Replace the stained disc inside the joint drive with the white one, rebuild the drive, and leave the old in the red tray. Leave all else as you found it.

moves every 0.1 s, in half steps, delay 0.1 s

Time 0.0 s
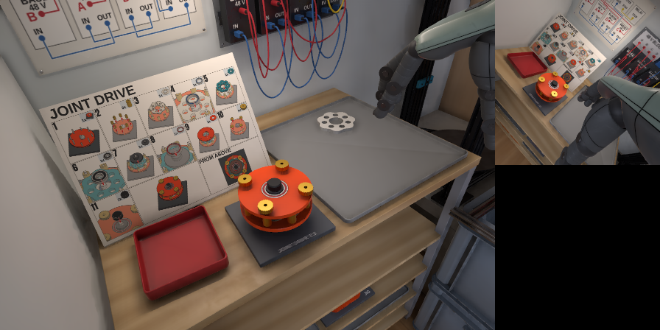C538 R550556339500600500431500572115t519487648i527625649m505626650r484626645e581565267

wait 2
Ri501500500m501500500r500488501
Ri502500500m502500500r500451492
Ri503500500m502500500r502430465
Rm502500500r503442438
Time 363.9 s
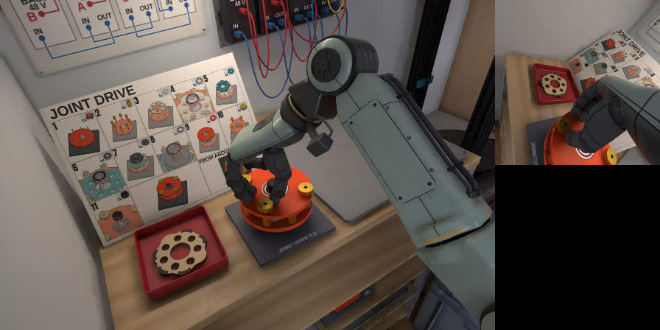C538 R489595351500600499405500532030t516529649i530579649m508578649r487548579e556576278

R484498448t510507500i500501500
R514498452t512513499
R551502466t506510499
R552502503500500500500t500502500
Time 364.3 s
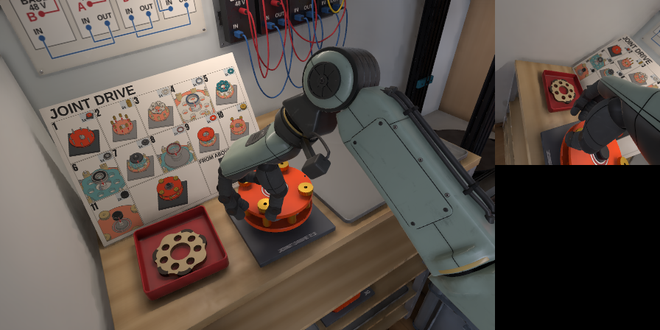C538 R489595341500600500405500532030t520531649i530580650m508581650r487548579e560577271

R533500539t498499500
R528502562t497498500m499493498
R521504564m498485496
R485502550t499499500m499486496
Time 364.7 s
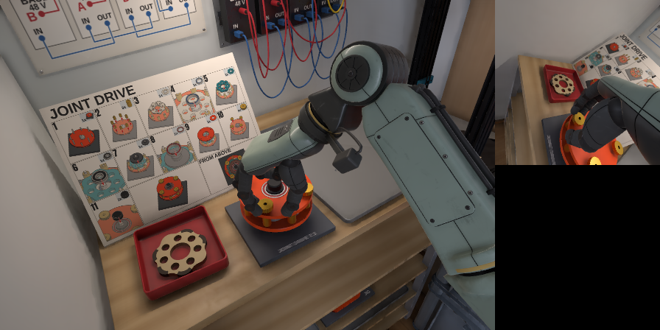C538 R496595345499600500405499531037t520533649i532587651m509590652r487548579e560577272

R447498526i498488498m500497499
R448496491m500502501
R470500463i500499500r500500501
R479500449i500501500m500502501
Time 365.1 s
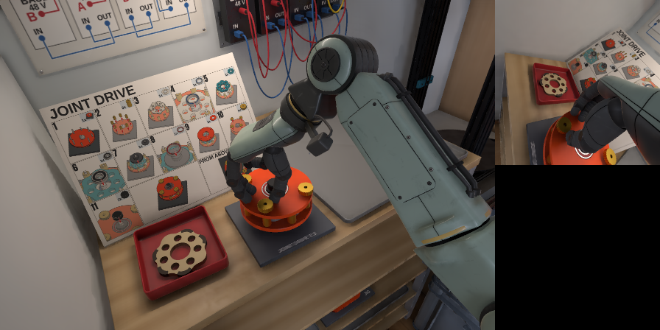C538 R490595351500600500405500532030t517530649i530579649m508578649r487548579e556576279

R482498446t509506500
R514498452t511513499i500501500
R551502466t506510499
R552502503t500502500
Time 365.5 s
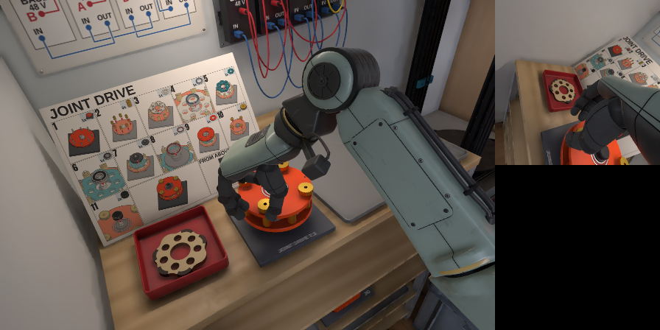C538 R489595341500600500405500532030t520531649i531580649m508580650r487548580e560577271

R533500541t498498500
R525502563
R521504564m497485496
R485502550i498493499m498487496
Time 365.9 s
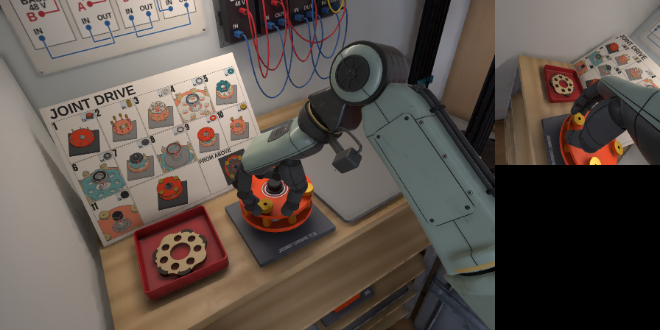C538 R496595345499600500405499531037t520532648i532587651m509589652r487548580e560577272

R447498525i498488498m500497499
R448496491m501502501
R470500463i500499500
R478500451i500501501m500502501
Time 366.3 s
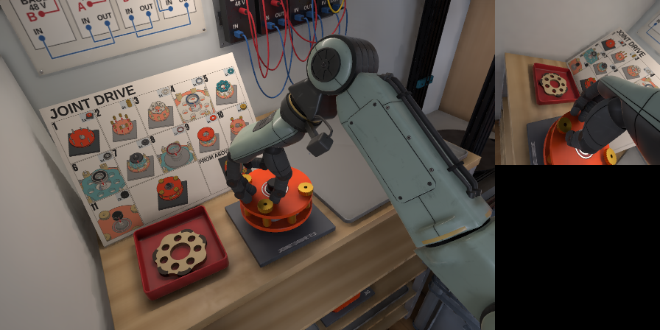C538 R490595351500600500405500532031t517529648i531579649m508579649r487548580e556576278

R482500448t509507500
R514498452t510513500i500501500
R551500466t505510499
R552502503t500502500
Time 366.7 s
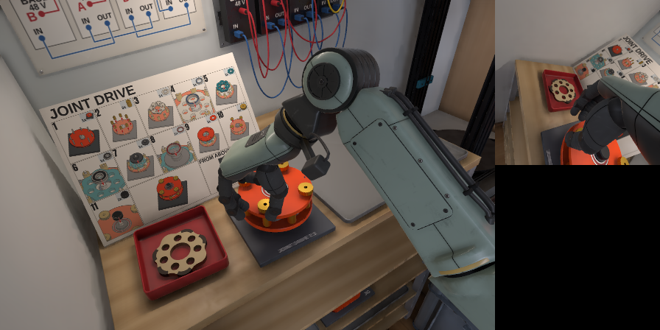C538 R489595341500600500405500532030t520531649i531580650m508581650r487548580e560577271

R533500539t498498500
R526502561m499493498
R521504564m498485496
R485502550i498493499m499486496
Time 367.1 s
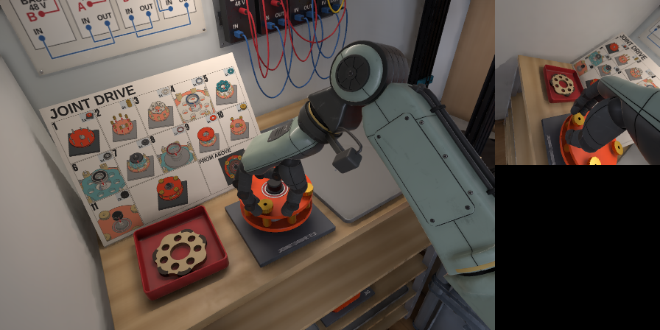C538 R496595345499600500405499531037t520532649i533587651m509590652r487548580e560577272

R447500526i498488498m500497499
R448498491m500502501
R470498463i500499500
R478498451i500501501m500502501
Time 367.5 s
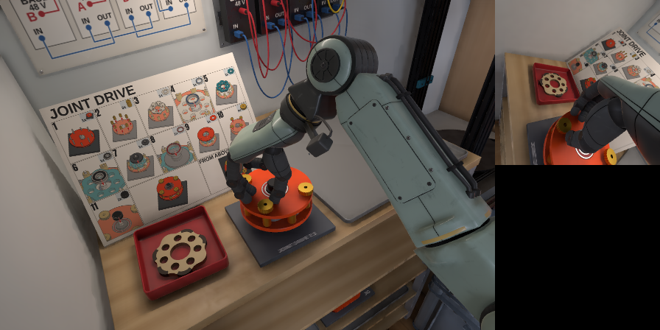C538 R490595351500600500405500532031t517529649i531579649m508579649r487548580e556576278

R482500448t509507500
R514500452t510513499i500501500
R551500466t505510499
R552500503t500502500
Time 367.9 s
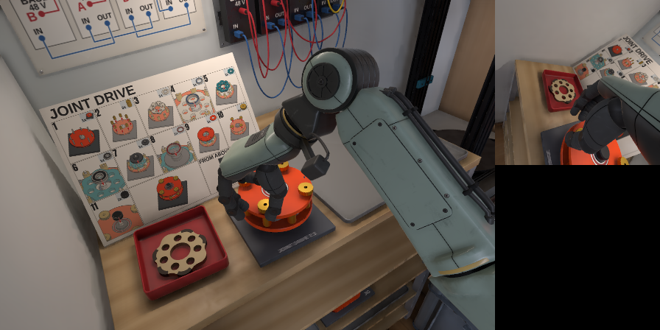C538 R489595341500600500405500532030t520531649i531580650m508580650r487548580e560577271

R533500539t498499500
R528502562t498498500m499493498
R521504564m498486496
R483502549i498493499m499487496
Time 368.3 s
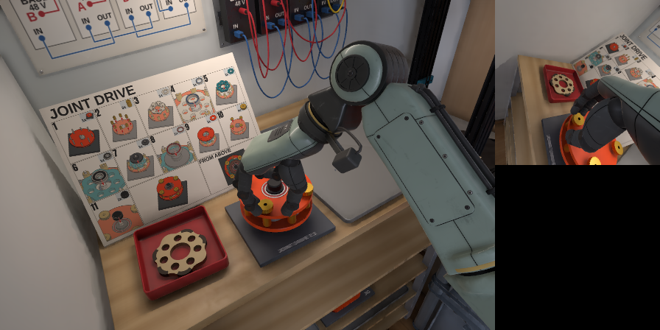C538 R496595345499600500405499531037t520532649i533587651m509590652r487548580e560577272

R447500526i497488498m500497499
R450498492i499495499m500501501
R470498463i500499500m500503501
R479498449i501501501m500502501
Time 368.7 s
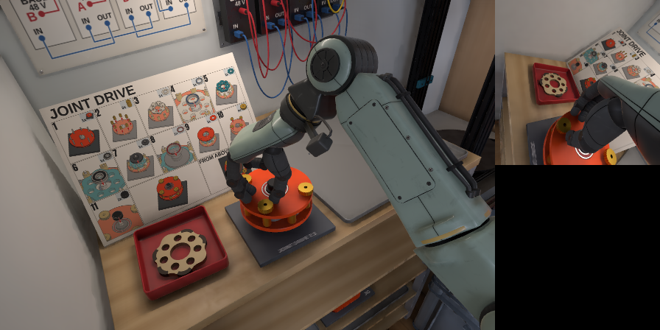C538 R490595351500600500405500532030t517530649i530579649m508579649r487548580e556576279

R482500446t510506500
R514500452t511513499i500501500
R551502466t505510499
R552500503t500502500
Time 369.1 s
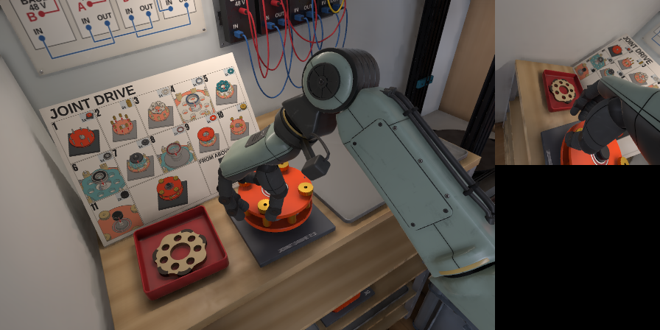C538 R489595341500600500405500532031t520531649i531580650m508581650r487548580e560577271

R533500541t498498500
R525502563
R519502563m498486496
R484502547i498493499m499487496
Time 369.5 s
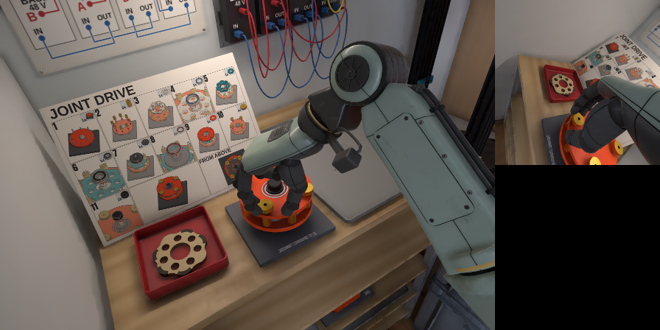C538 R496595345499600500405499531037t520532648i533587651m509589652r487548580e560577272

R448500529i498488498m500497499
R454498512i499495499m500502501
R478498503i500499500
Ri500501501
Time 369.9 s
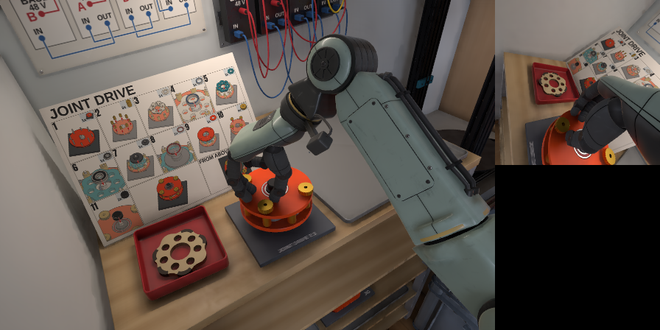C538 R490595353500600500405500532029t520531648i530579649m508579649r487548580e556576280

hold
R501500498t501502500i500501500
hold
hold
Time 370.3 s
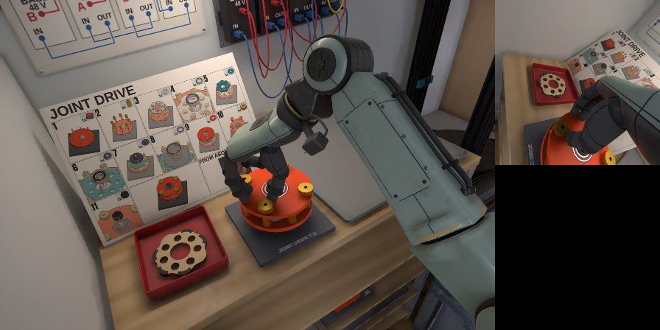C538 R489595353500600500405500532030t519531648i531580650m508580650r487548580e555576280

R499500497t502502501
hold
Rt503502500
hold
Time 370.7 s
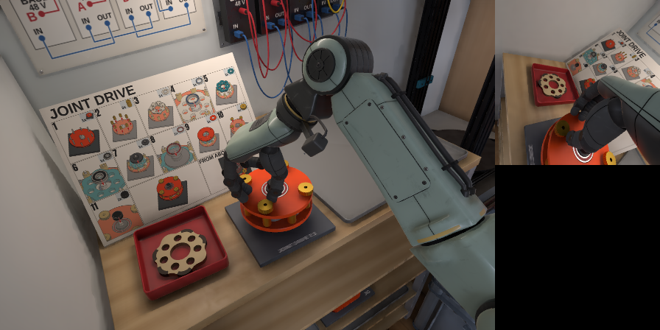C538 R489595352500600500405500532030t518531649i531581650m508580650r487548580e556576280

R498502499
R496502488t504502500
R492504466
R487504451t506502500
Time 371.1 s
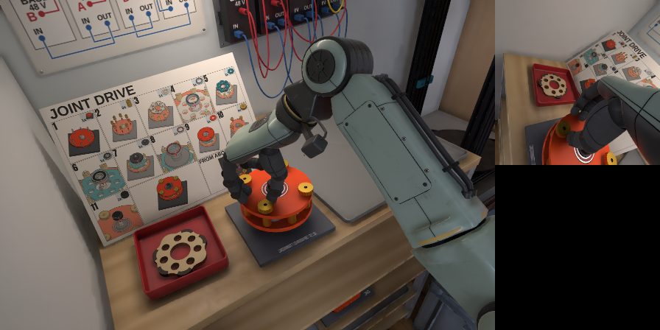C538 R489595351500600500405500532031t514531649i531581650m508580650r487548580e556576279

R479502444t512503500
R495502446t516510499
R534500456t510515498
R556502483t500503499
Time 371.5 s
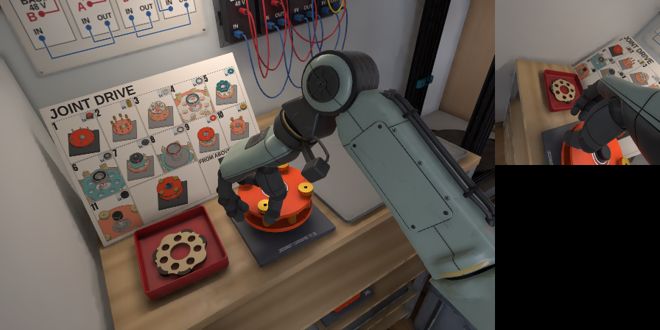C538 R488595340500600500405500532030t524532649i531581650m508581650r487548580e559577272

R545500523t495499500
R529500552t495497501
R524502567m498489497
R502502558t499499500m498484496
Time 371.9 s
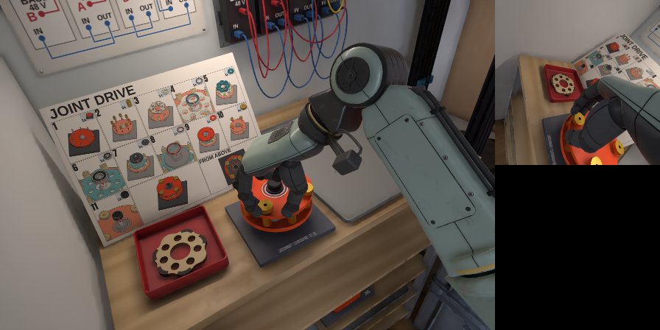C538 R496595345499600500405499531037t520532649i532587651m509590652r487548580e561577270

R462500538i498489498
R445498507i499491498m500499500
R460498474i500498500m500503501
R475500456i500501500
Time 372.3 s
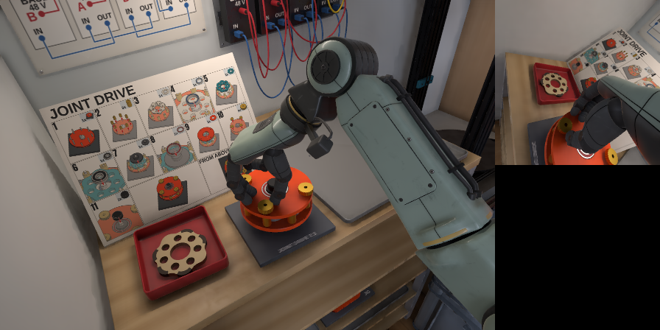C538 R489595351500600500405500532031t516529649i531579649m508578649r487548580e556576278

R477500448t507505500
R496500448t511512500i500501500
R535500457t508515499
R556502485t502504499
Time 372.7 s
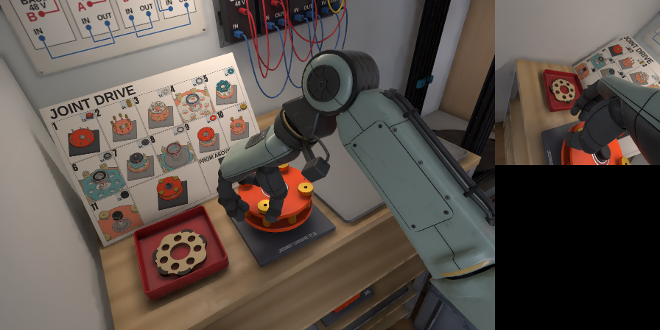C538 R488595340500600500405500532030t520531649i531580650m508581650r487548580e559577272

R543500523t499499500
R527500551t498497500m500497499
R526502566t498498500m499489497
R504502556m499485496
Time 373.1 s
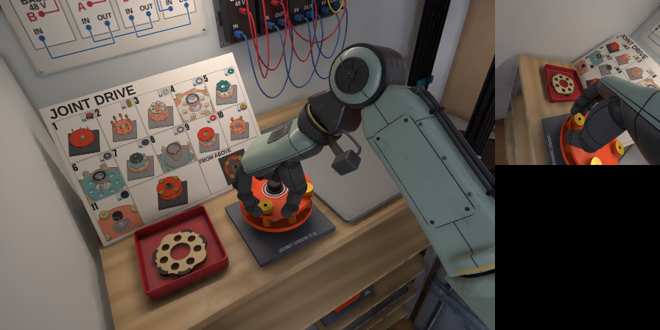C538 R496595345499600500405499531037t520532649i533586651m509589652r487548580e561577270

R461500540i497489499
R444498509i498490498m500499500
R460498474i500498499m500502501
R475500456i500501500m500503501
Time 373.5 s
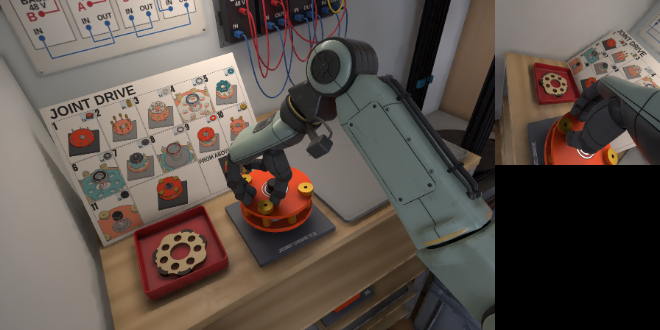C538 R489595351500600500405500532031t516529649i530579649m508578649r487548580e556576278

R477500448t507505500
R489500452t513507500i500504500m500504500
R510498470t512512499i500504500
R526500498t503503499
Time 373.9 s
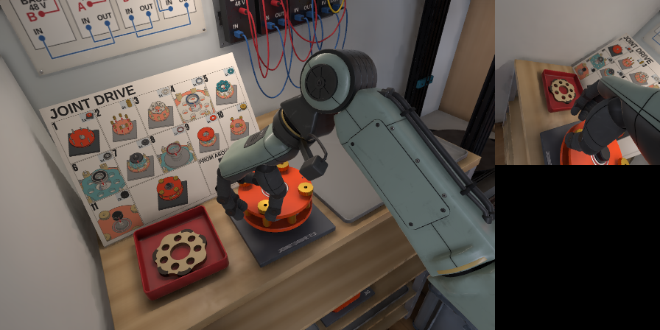C538 R487595341500600500405500532034t520529649i531582649m508582650r487548580e558576273

R528498530t499499500
R520500536
R508500520t498498500
Rt499499500
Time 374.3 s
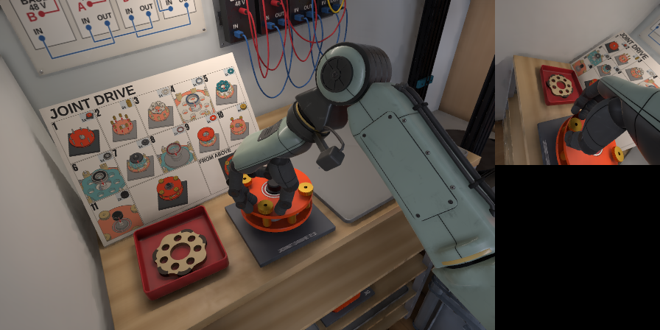C538 R492595346499600500405500532035t521529648i530584650m508584649r487548580e559576273

hold
hold
hold
hold
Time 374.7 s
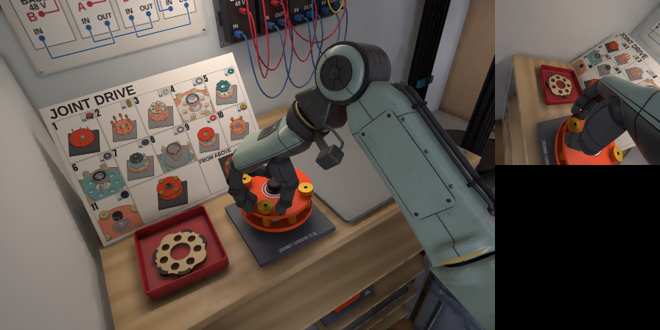C538 R492595346500600500405500532036t520529648i530584650m508584649r487548580e559576274

R499500502
hold
hold
hold
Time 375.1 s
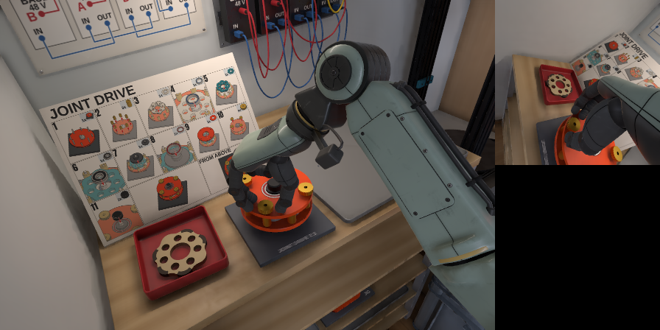C538 R492595346500600500405500532036t520529648i530584650m508584649r487548580e559576274

R501502498
R499506497m500499500
Rt499504500i500496500m500496500
hold
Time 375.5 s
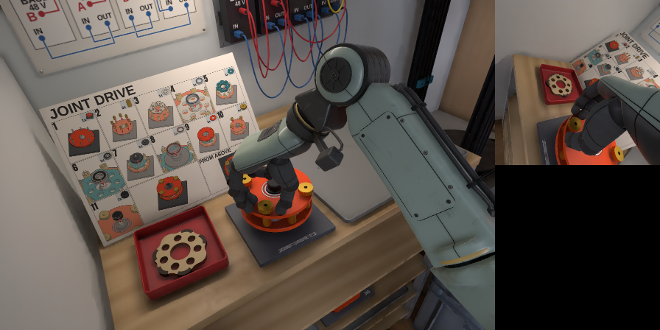C538 R492596346500600500405500532036t520529648i531584650m508583649r487548580e559576273

Ri500496500m500496500
Rt500503500i500496500m500496500
Rt500503500i500496500m500496500
Ri500496500m500496500
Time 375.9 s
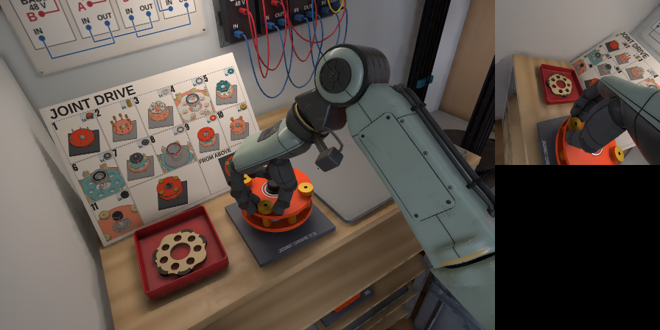C538 R492596346500600500405500532026t519533648i531578650m508578650r487548580e559576273

Rt500498500i500496500m500496500
Ri500496500m500501500
Ri500496500m500501500
Rt502518496i499493498m499492497r500500498
Rt503532490i498487495m499484494r500500496
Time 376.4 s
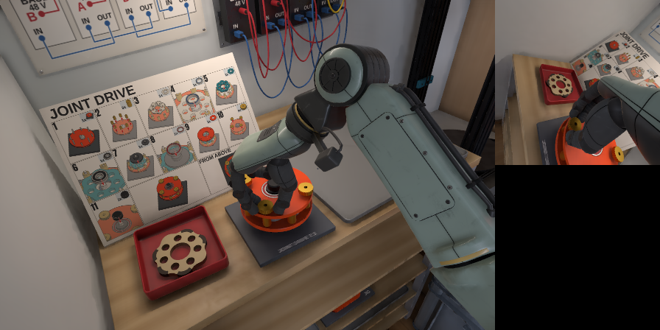C538 R492596346500600500405500532024t519532648i531573650m508576650r487548580e559576273

Rt504534488i497485494m499484493
Rt503532488r500500496
R500500500500504500500r500500497
R500498500500520500500t503534486i498484493m500484492r500500497
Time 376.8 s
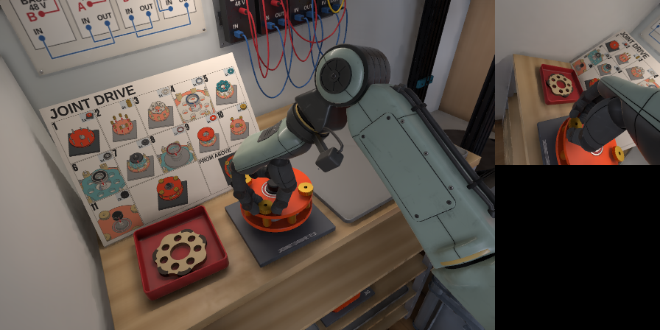C538 R492596346500600500405500532018t520536648i530572649m507574649r487548575e559576273

R499498502500538500500t503533487i498484494r500501497
R499500502500546500500t503531488i498486494m500484493r500501497
R500498500500548500500t505533486i497486494m499484492r500501497
R501498503500548500500t507531488i497487495m499484493r500501497
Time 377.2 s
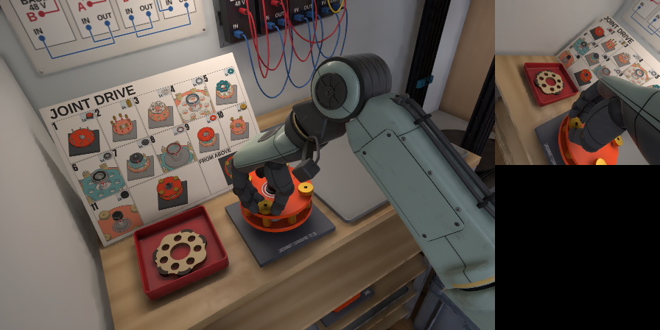C538 R492596346500600499418500557017t516537648i532571649m508574649r487549571e561577269

R501500503502546501500r500501497
R501498503502546501500t510533487i496486495m499482492r500501498
R500498500500548500500r500502499
R500500500501548498500t512537484i496483493m498480490
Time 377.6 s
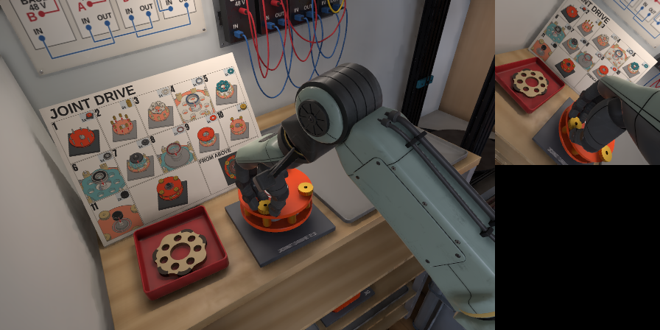C538 R492596346499600500443500582017t514537647i531572649m508574649r486551568e563577265

R502500501501544498500t513541481i496480492m498478489
R502498501500528500500t515543480i496479491m499478489
R500498500t516543480m501480490
hold
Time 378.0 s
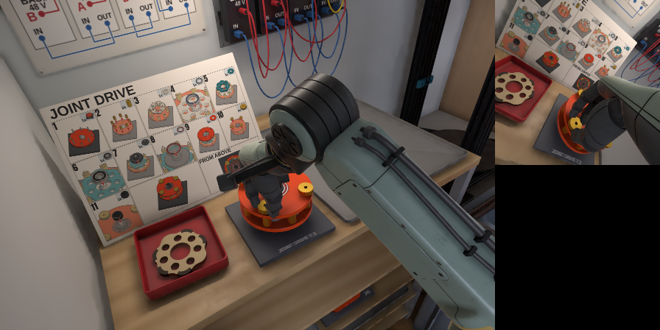C538 R492596346499600500466499594014t512538647i531572649m506572648r486552568e563577266

hold
Rt513533486i496483493m499484492
Rt504512497i499493498m499495498
Rt498500500i500499500m499501501
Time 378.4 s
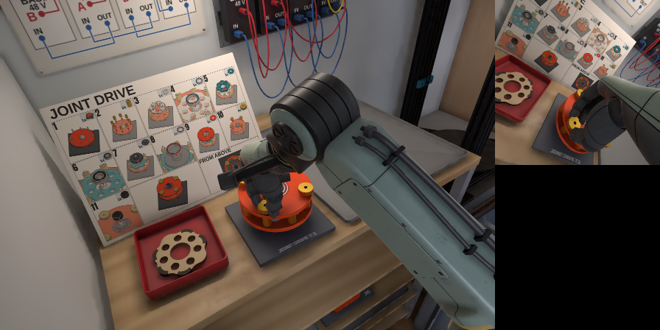C538 R492596346500600500467499594016t514538647i531574649m508571648r486552568e563577266

Ri500499500m500502501
Rt499500500i500500499m500502500
Rt500500499i500500499
Rt501498499i500502499m500503499
Rt503494500i500506500m500507500r500498503
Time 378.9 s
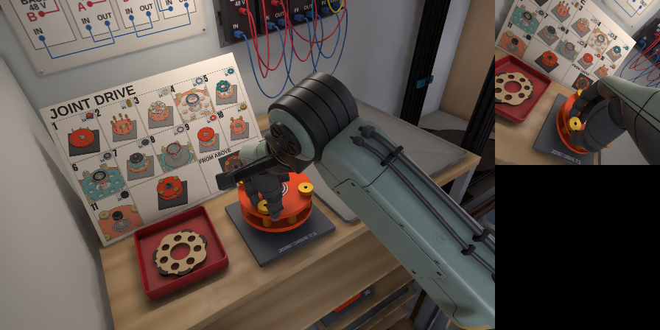C538 R492596346500600500467500594020t512535648i532575649m508574649r486552568e563577266

Rt506491501i499511501m500512500r500497507
Rt505494502i499508501m500509501r500497508
Rt504497501m501504501r500499507
Rm501500500r500499505
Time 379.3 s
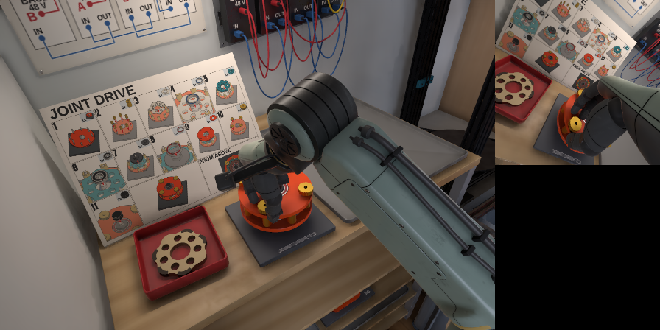C538 R492596346500600500466500594039t517527648i531585650m508585649r487549574e562577266

hold
R500492500m500499500r500500502
R500484500
R500474500
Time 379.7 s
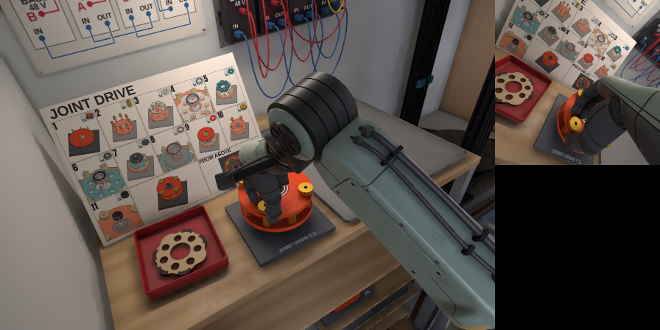C538 R492595346500600500466500594039t519527649i531585650m508585650r487548579e562577266

R503466503t501498500i500502500m500502500
R520466517t501495500i500505500m500506500
R540468532t500492500i500508500m500509500
R560462547t500492500i500508500m500508500
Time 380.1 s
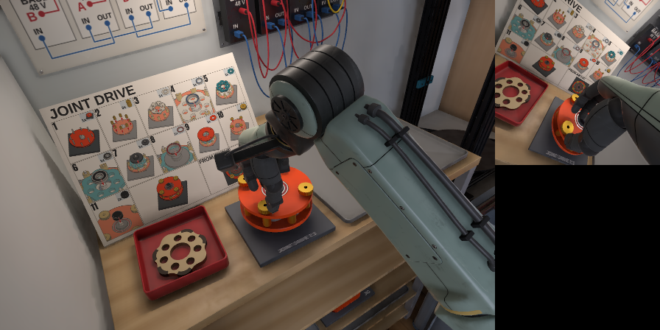C538 R494588347500600500466500594043t520525649i531587650m508587650r487549580e560577269

R574456556
R577452559
R573454558i500501500
R561462550
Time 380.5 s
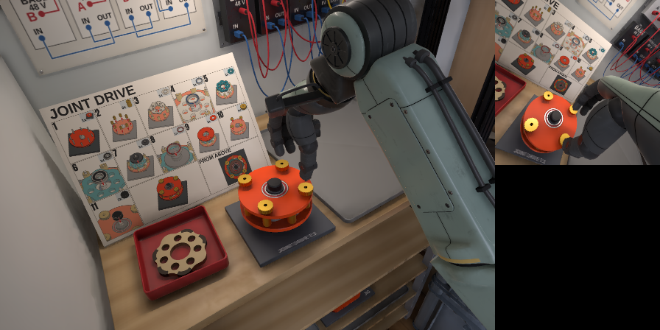C538 R509579359499600500466500594059t519517649i531595650m508595650r487549580e558576275

R545472536
R523486518
hold
R500500500
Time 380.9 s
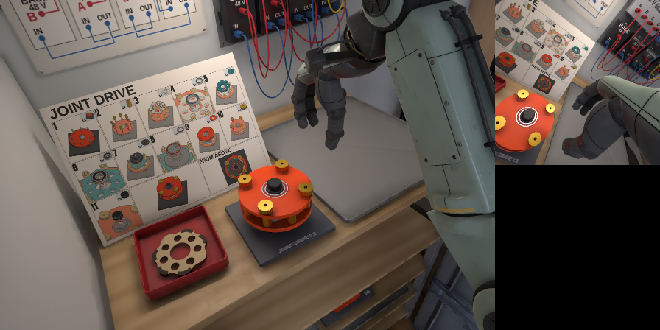C538 R519573367499600500466500594059t519517649i531595650m508595650r487549580e556575283

hold
hold
hold
hold
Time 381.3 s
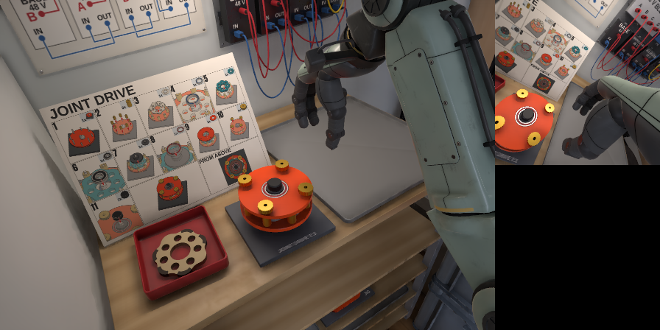C538 R519573367500600500466500594059t520517649i531595650m508595650r487549580e556575283

hold
hold
hold
hold
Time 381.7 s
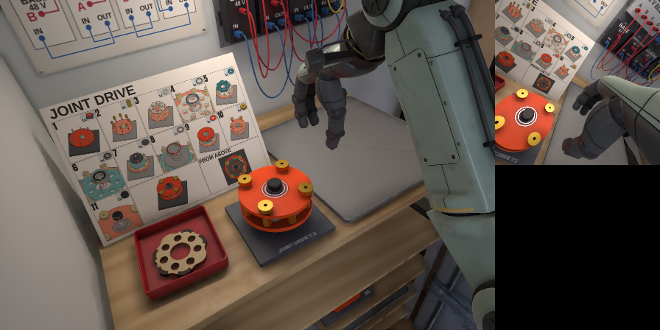C538 R519573367500600500466500594059t520517649i531595650m508595650r487549580e556575283

hold
hold
hold
hold
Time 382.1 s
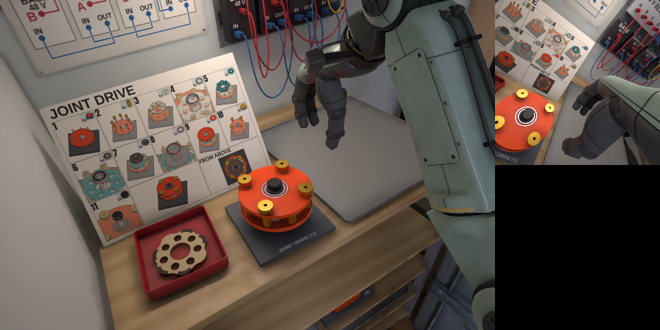C538 R519573367500600500466500594059t520517649i531595650m508595650r487549580e556575283

done
